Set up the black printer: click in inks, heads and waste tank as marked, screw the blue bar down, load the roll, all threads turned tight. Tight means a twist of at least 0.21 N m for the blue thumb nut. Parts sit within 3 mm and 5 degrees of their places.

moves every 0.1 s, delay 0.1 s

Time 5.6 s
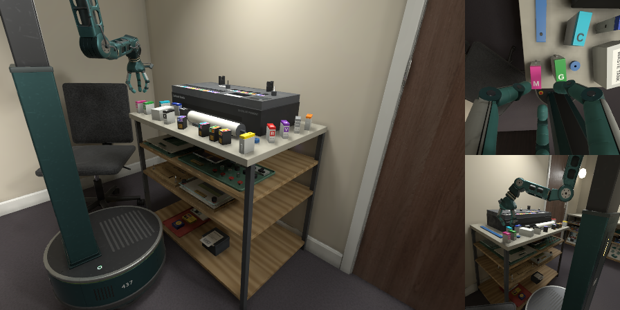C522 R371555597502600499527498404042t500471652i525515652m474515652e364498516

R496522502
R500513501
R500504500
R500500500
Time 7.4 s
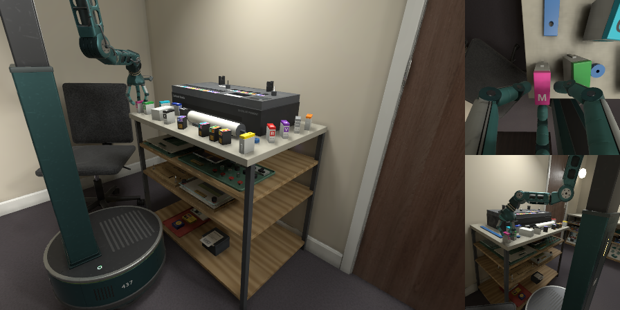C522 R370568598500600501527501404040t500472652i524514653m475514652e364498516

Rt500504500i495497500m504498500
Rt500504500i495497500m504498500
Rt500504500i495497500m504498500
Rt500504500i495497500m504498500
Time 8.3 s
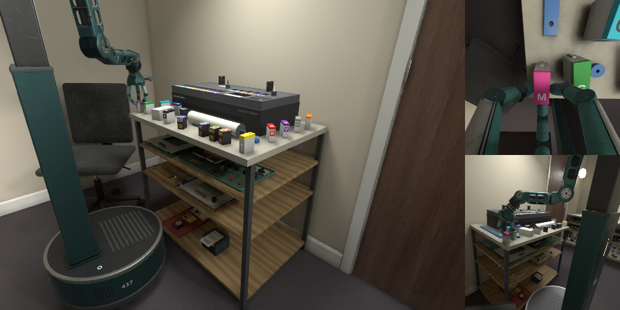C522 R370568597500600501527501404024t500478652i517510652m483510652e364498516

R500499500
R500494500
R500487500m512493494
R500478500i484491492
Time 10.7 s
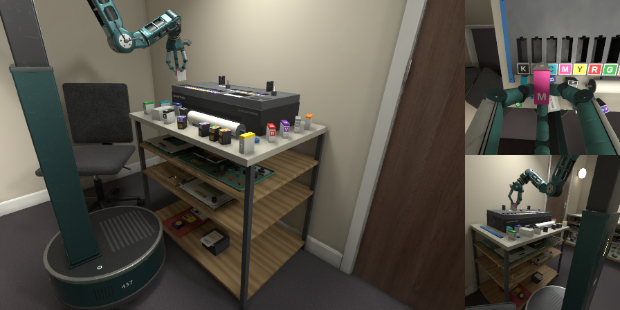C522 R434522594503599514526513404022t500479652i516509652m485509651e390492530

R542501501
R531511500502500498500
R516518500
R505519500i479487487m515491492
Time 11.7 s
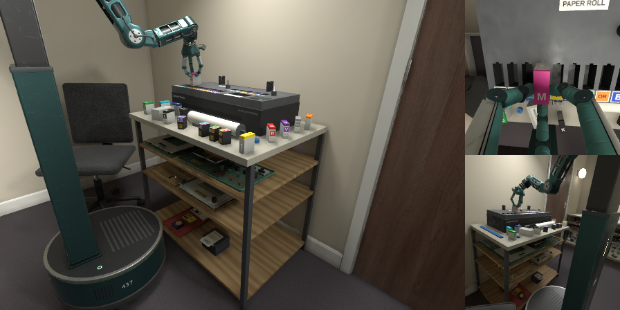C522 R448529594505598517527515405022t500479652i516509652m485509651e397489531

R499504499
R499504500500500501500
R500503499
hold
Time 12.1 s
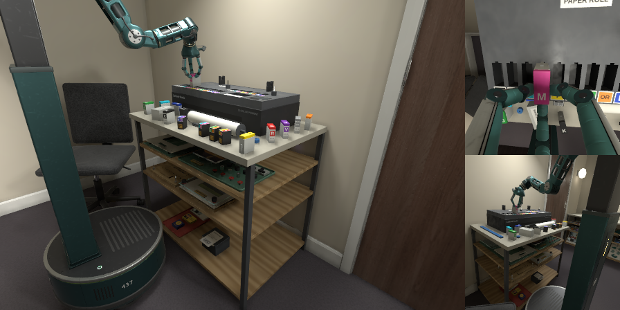C522 R448530594504598517527515405022t500479652i516509652m485509651e397489531

R500500498499500499500
R497500499498500497500
R496500501496500497500
R498501504493500499500
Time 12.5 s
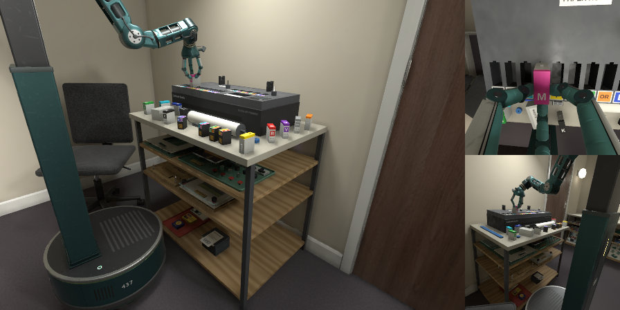C522 R447531594506599514527512405022t500479652i516509652m485509651e395489531

R500502506492500501500
R502504505494500502500
R502504503496500502500
R502504501t500517492i478487487m514491493
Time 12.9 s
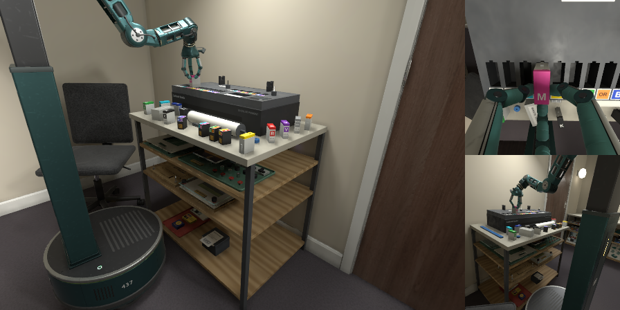C522 R447532595504600506527504404022t500479652i516509652m485509651e398486536

R500505500
R500505500
R500505500
R500505500
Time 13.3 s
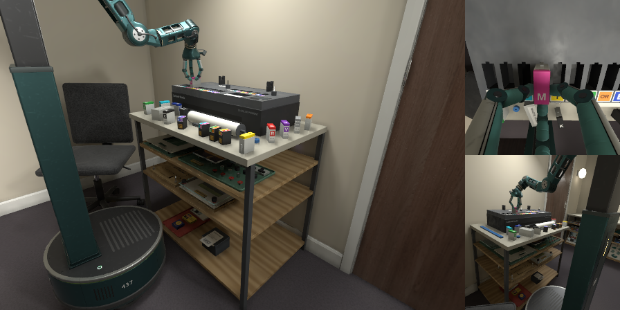C522 R448534595504600505527503404022t500479652i516509652m484509652e399486536

R500505500
R500505500
R500505500
R500506500
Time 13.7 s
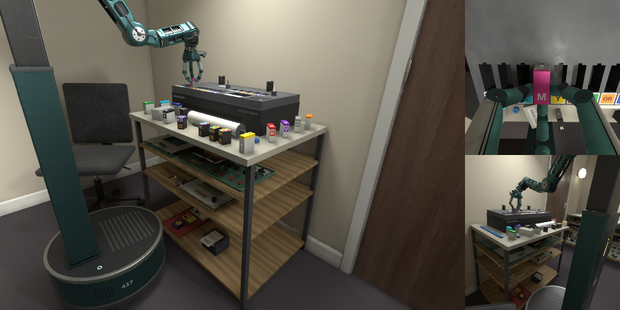C522 R448537595504600505527504404022t500479652i516509652m484509652e398486536

R500505500
R500503500
hold
hold
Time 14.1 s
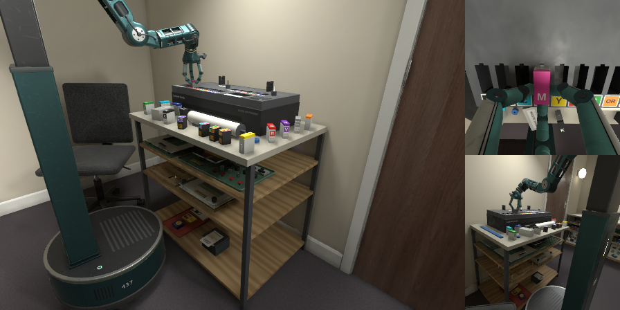C522 R448538595504600505527503404022t500479652i516509652m484509652e398486535

hold
R500500500t500510496i487492494m508495497
Rt500501500i499499500m501499500
Rt500499500i501500500m499500500
Rt500499499i501500499m499501499
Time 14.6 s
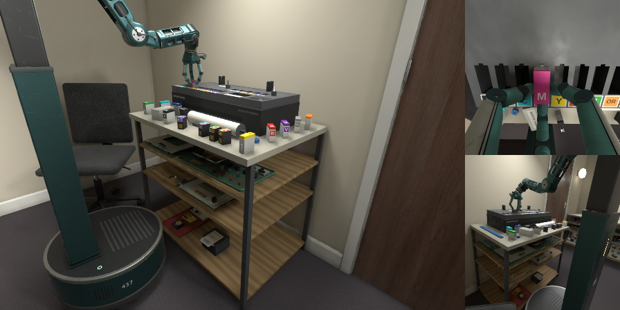C522 R448538595504600505527504404026t500477653i518510653m483510652e398486535

Rt500498499i501501499m498501499
Rt500498500m498501500
Rt500497500i502501499m497501500
Rt500498500i502501500
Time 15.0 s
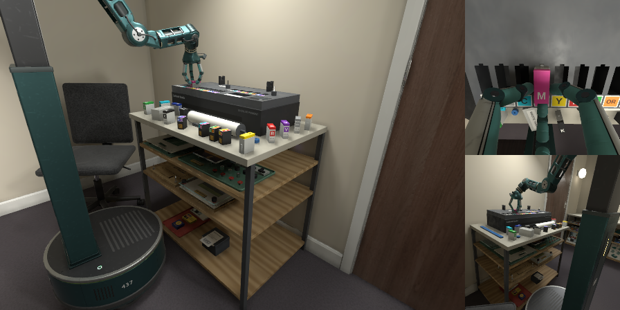C522 R448538595504600505527504404029t500474652i519511652m481511652e398486535

R500495500t500501500i503502500m497502500
R500485500t500501500
R501482501t500504500i496498500m503498501
R502489502499500501500t500509500i490494500m509495501
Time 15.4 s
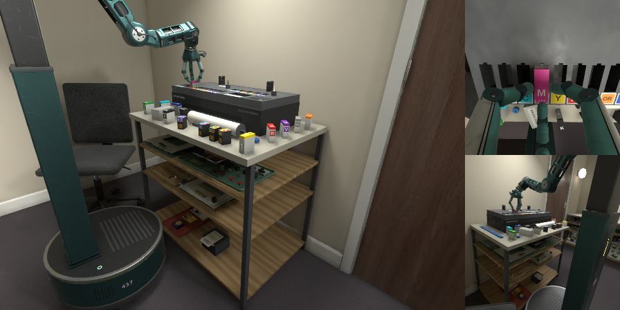C522 R448534596504600505527504404032t500475652i521512652m479512652e399486536

R502497503498500502500t500511500
R503500504t500509500i496498500m504498500
R503501504498500501500t500504498i494497497m506496497
R503501504498500501500t500501500i499499500m502499500
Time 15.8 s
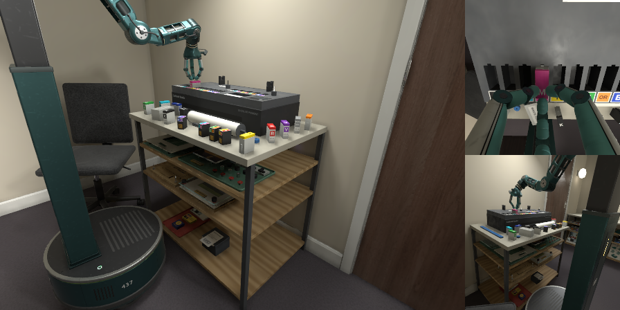C522 R449533597502600503527502404012t500486652i512507652m487507652e401484538

R503500504t500501500i498499499m503498499
R503501504499500501500t500507498i492495496m508495496
R503502503t500500501i500500501m500500501
R502502502499500501500t500501500i499500500m501499500
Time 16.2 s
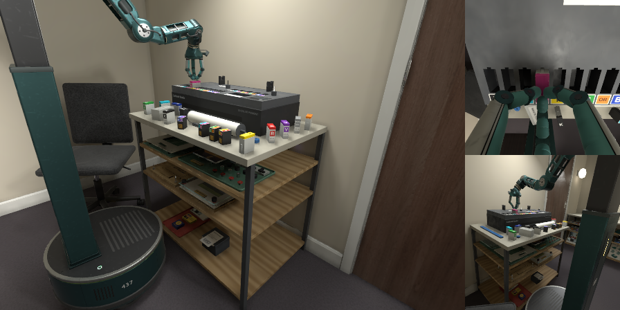C522 R450534598500600501527501404002t500490651i508504650m493504650e403482540

R500504500t500506497i493496496m508495496
R500505500t500501500i500500501m501500500
R500507500t500505498i494497497m506496497
R500508500t500503499m505497497
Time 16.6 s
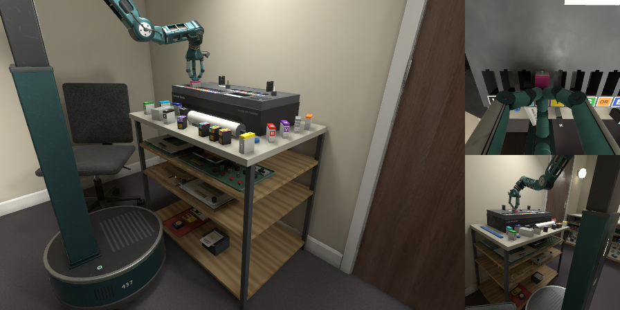C522 R450535599500600500527501404000t500491651i507504651m493504651e404481541

R499511499t500497502i503502502m497502502
R500514499t500496503m496503503
R500515499t500495503i503502502m495503503
Rm494503503
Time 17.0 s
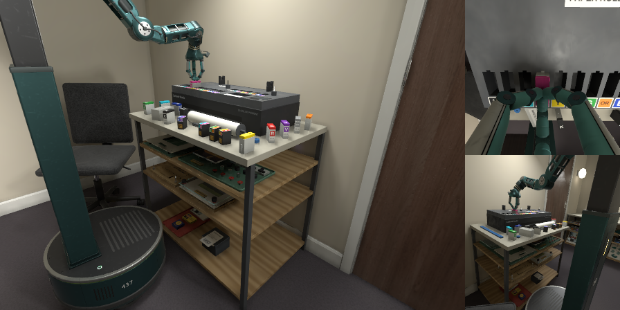C522 R450535599500600502527501404000t500492651i507504650m493504650e404481541

Rt500494504i504502503m494504504
Rm493504504
Rt500493504i505503504m492504505
Rt500492504
R500516499i506503504m492505505
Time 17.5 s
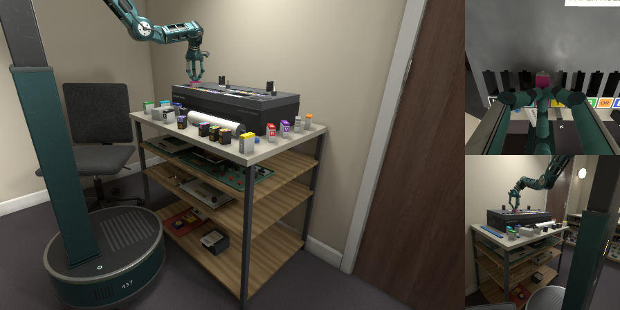C522 R450535599500600502527501404000t500492651i507504651m493504651e404481541

R500517500t500491505m491505505
R500519499t500490505i507504504
R500520499t500489505m490506505
R500521499t500488505i508505504
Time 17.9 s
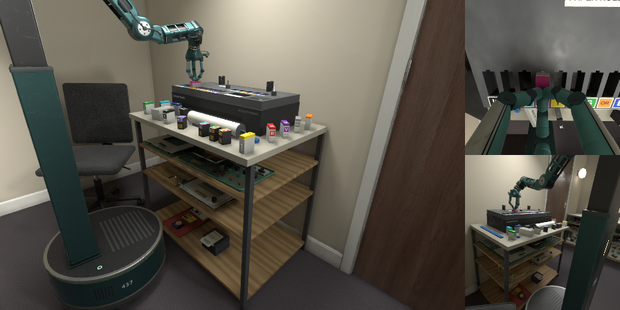C522 R450535599501600502527502404000t500492651i507504651m493504651e404481541

Ri508505505m489506506
Rt500487506i509505505
Rt500486506m488507506
Ri510506505
R500515500t500485506i511506506m487508507
R500502500t500484506
R492491499498499500500t500479505i516509505m481511506
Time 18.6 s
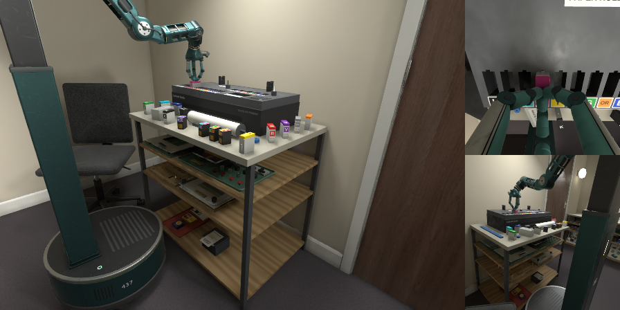C522 R450534599500600501527501404009t500486654i511506654m490506653e404481541

R476485498498498499500t500477502i519511502m478513503
R459486496499497499500t500491497i513507498m483510498
R446497494500496499500t500498496i506503497m495503496
R441510492500496500500t500503497i500500497m503499496
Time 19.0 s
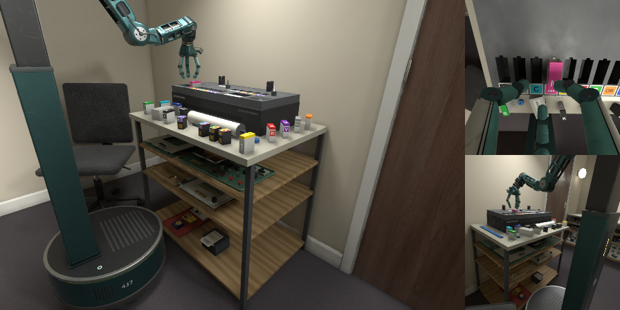C522 R436531598502600500531499405050t500468654i527516654m469518655e394488537

R443520492t500502499m505497498
R447525492500498501500
R448528492500498501500t500501500
R448527491500498501500
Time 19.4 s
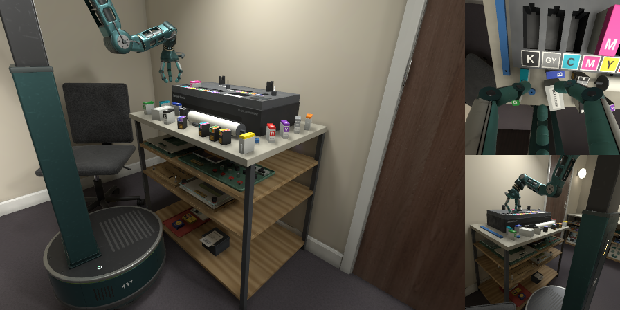C522 R413540595501600500534499406044t500470653i526515652m474515653e378495528

R448526490500498501500
R451524490500497501500
R456523491500497501500
R463521492501497501500
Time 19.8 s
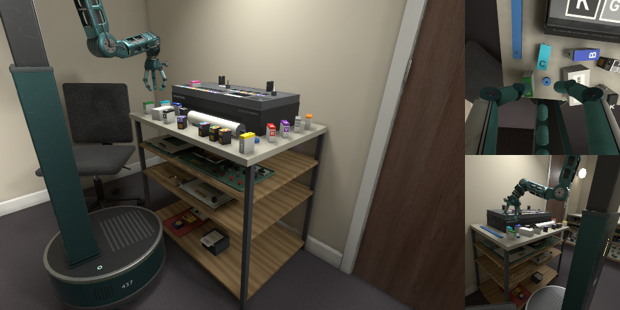C522 R392550592501600499538499407043t500470653i526515652m474515653e368498518

R471520494
R479520495500498500500
R488520497500499500500
R495516499
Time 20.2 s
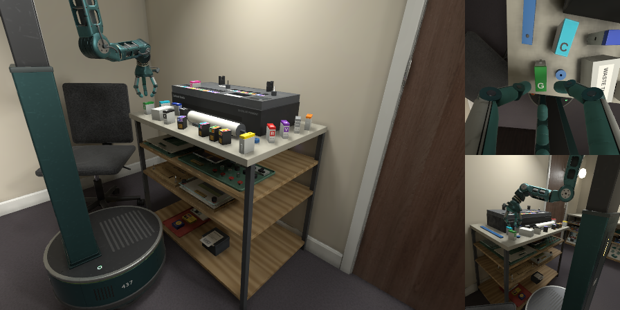C522 R383558590501600500540499408043t500470653i526515652m474515653e365498513

R499508500
hold
hold
hold
R500506500
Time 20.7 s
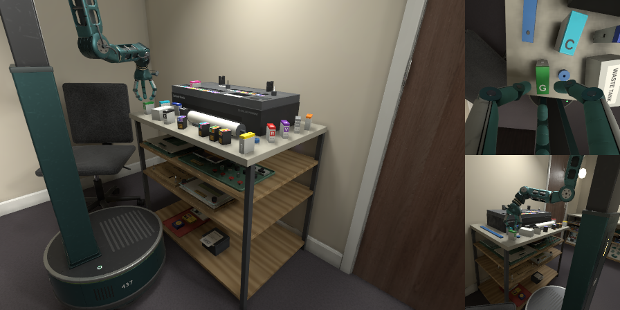C522 R383560590500600500540500408043t500470653i526515652m474515653e365498513

R501511499500499500500
R501515499
R501515500
R500512501
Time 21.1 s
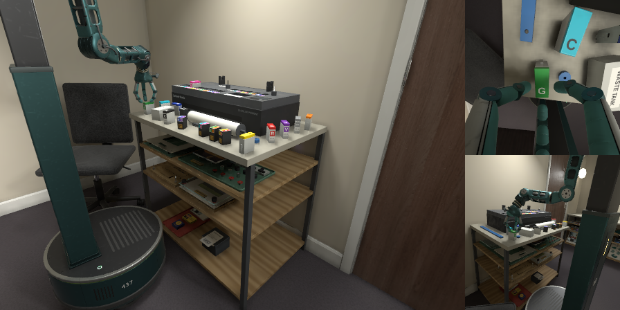C522 R383565590500600500541500409043t500470653i526515652m474515653e365498513

R500507501
hold
hold
Rt500503500i498499500m503498500
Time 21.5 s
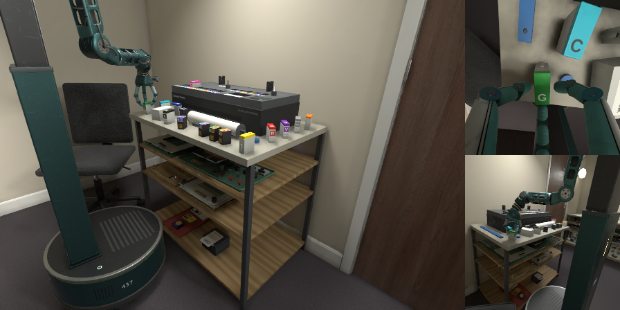C522 R383568590500600500541500409043t500470653i526515652m474515653e365498514

Rt500505500i496498500m505497500
Rt500505500
Rt500505500i496498500m505497500
Rt500505500i496498500m505497500
Rt500505500i496498500m505497500
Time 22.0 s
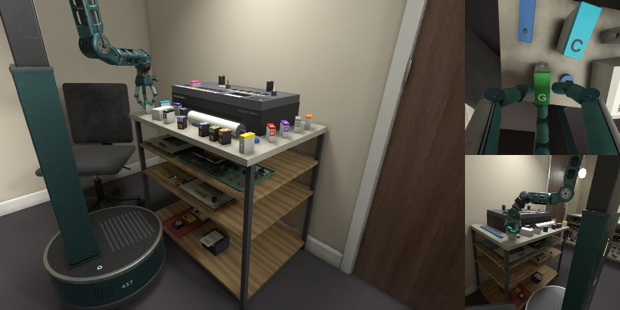C522 R383568590500600500541500409031t500476653i522513652m480512653e365498514

Rt500505500i496498500m505497500
Rt500500499i498499500m500500499
Rt500507497i492496497m509495496
Rt500513494i485491492m516491491
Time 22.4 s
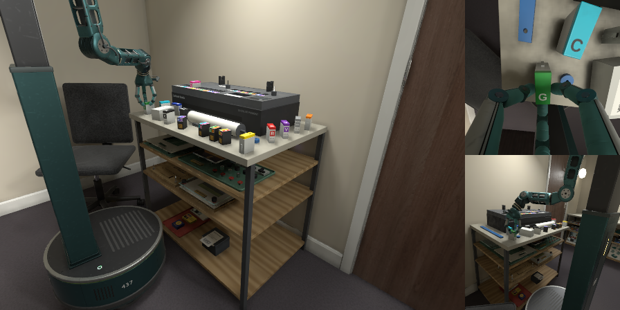C522 R383568590500600500541500409026t500479653i519511653m482510653e365498514

R500499500t500515493i483490490m519489490
R500494500t500511495i486492493m514492493
R500487499t500511495
R500478500
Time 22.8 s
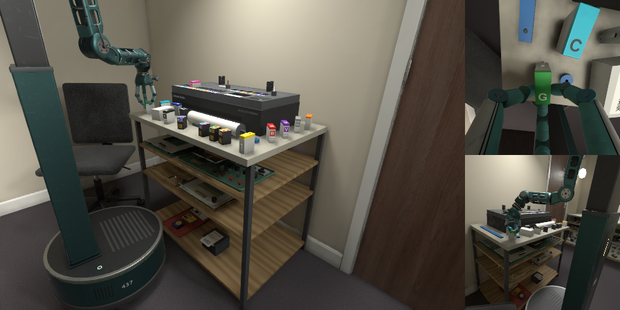C522 R383565590500600500541500409023t500480652i518511652m484509652e365498513

R500473500
R500480500t500513495i485491492m515491492
R500492500t500514493i483490490m517490490
Rt500516492i481489489m519489489
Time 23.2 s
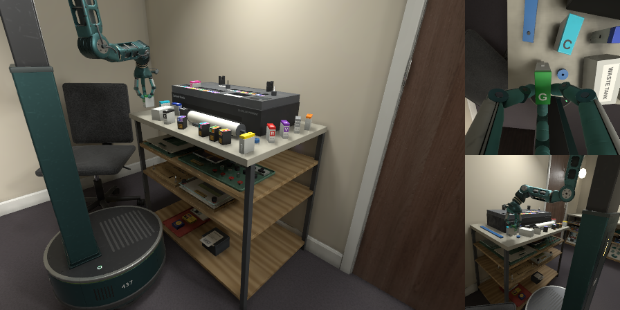C522 R383558590500600500541500409023t500480652i518511652m484509652e365498513

hold
R500497500
R500485500
R503471499
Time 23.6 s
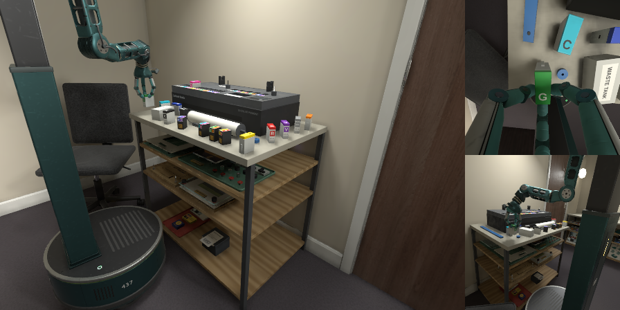C522 R383555590500600500541500409023t500481652i518510652m484509652e365498513

R516464497501501500500
R531464494501503501500
R546468491501505501500
R555472489501505500500
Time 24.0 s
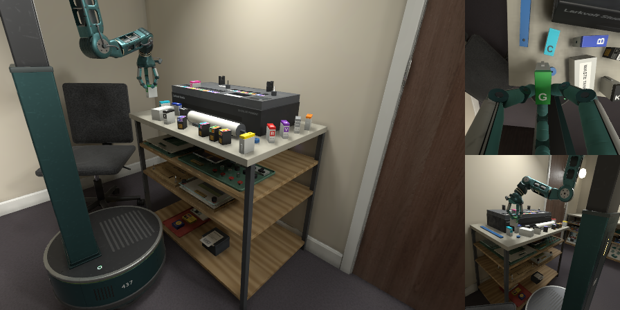C522 R394541587499600502537502407023t500481652i518510652m484509652e367498515

R558474488501505500500
R558475487502504500500
R558476487502503500500
R558477488502503499500
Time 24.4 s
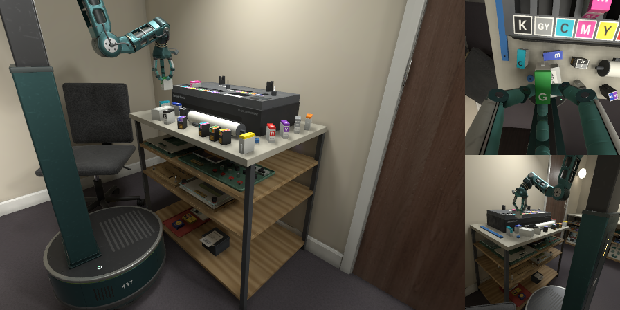C522 R418531581499600505532505405023t500481652i518510652m484509652e377497521

R560479489502503499500
R561483491502503499500i481488489
R561486494502502499500
R560489496503502499500
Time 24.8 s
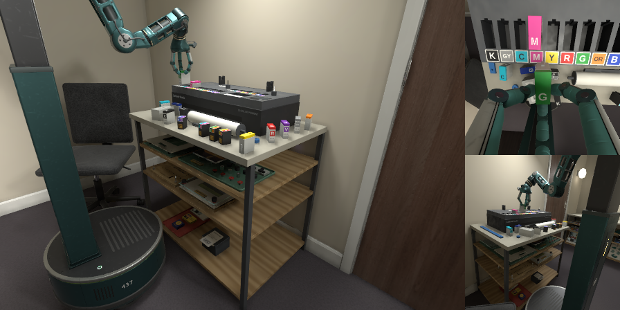C522 R443523577500600508528508404022t500481652i518510652m484509652e394491525

R555491498504501499500
R549494499504501499500
R538503500i481488489
R526513500502501499500i481488489m518489490
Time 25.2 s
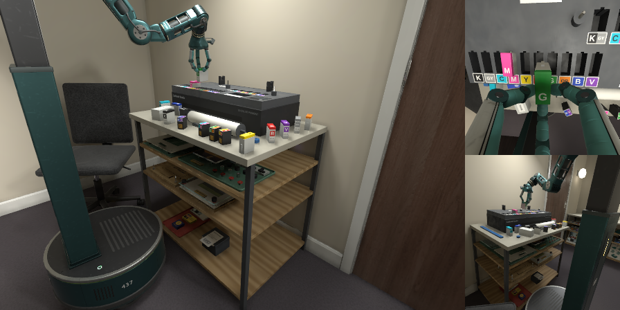C522 R463522576501599513527512404022t500481652i518510652m484509652e408483527

R513519500i481488489
R504519500i481487489
R500512500i481487489
Ri481487489
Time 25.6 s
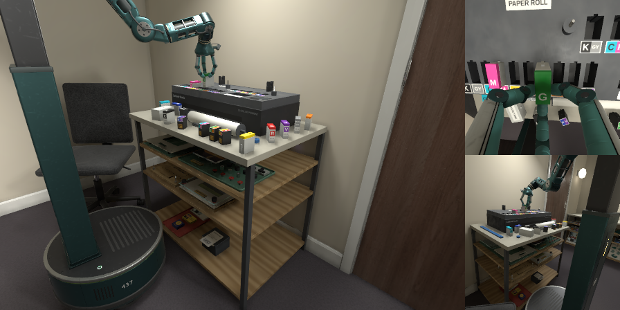C522 R467529575501599514526513404022t500481652i518510652m484509652e410483527

Ri481487489
Ri481487489
Ri481487489
R499501500i481487489
R499503500i481487489
R500504500i481487489
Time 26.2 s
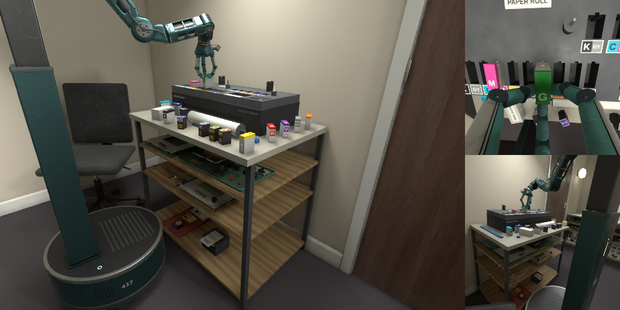C522 R467529576502599514526513404022t500481652i518510652m484509652e409483527

R500504500i481487489
R500502499i481487489
R500501498499500499500i481487489
R498500498498500498500i481487489
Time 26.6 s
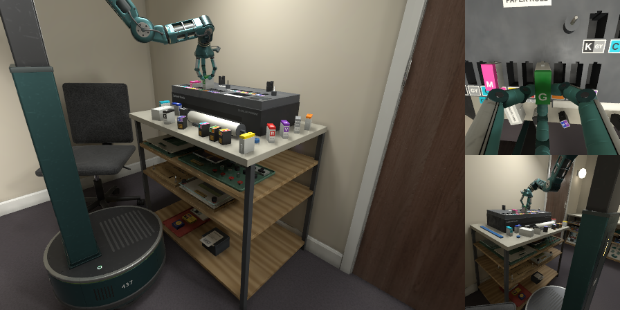C522 R467530575502599514526513404022t500481652i518510652m484509652e409483527

R496500500497500497500i481487489
R497501503495500498500i481487489
R499502506493500499500i481487489
R501503506493500501500i482487489
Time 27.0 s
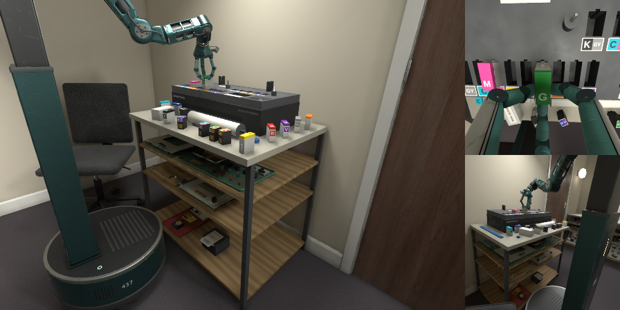C522 R466531576505600508527506404022t500481652i518510652m484509652e408483529

R502504504495500502500i482487489
R502504502497500502500i482487489
R501505500i482486489
R501505500i482486489
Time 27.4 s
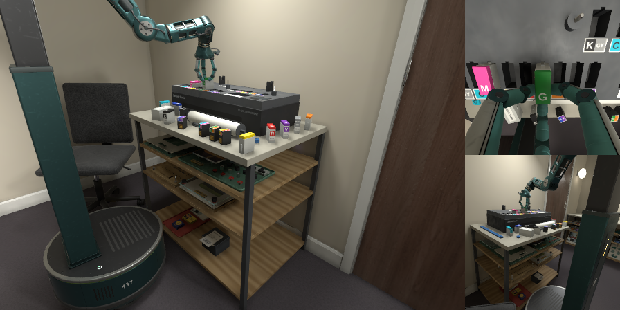C522 R467533577502600501527501404022t500481652i518510652m484509652e410481531

R500505500i482486489
R500504500i482486489
R500505500i482486488
R500505500i482486488
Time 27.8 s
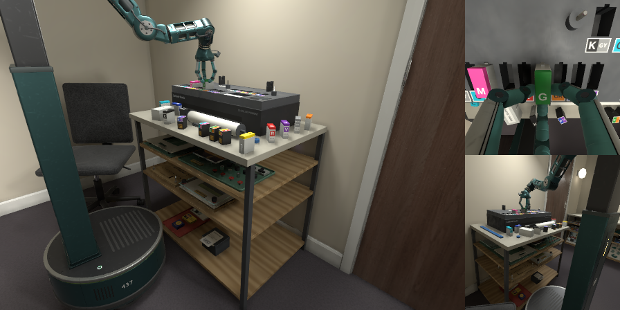C522 R467535577502600501527501404022t500481652i518510652m484509652e410481531

R500505500i482486488
R500505500i482486489
R500505500i482486489m518489490
R500504500i482486489m518489490
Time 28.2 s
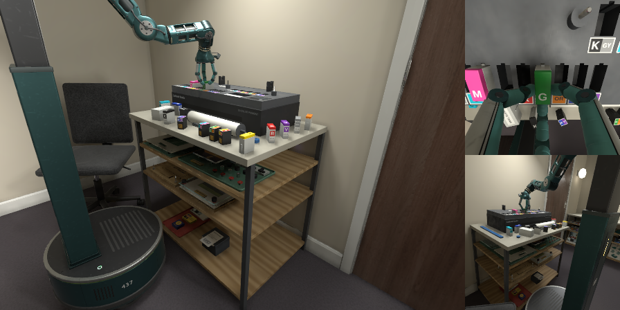C522 R467538577502600501527501404022t500481652i518510652m484509652e410481531

Ri482486489m518489490
Ri482486489m518489490
Ri482486488m518489490
Ri482486488m517489490
R500500500t500509496i490492494m510494495
Rt500501500i499499500m501499500
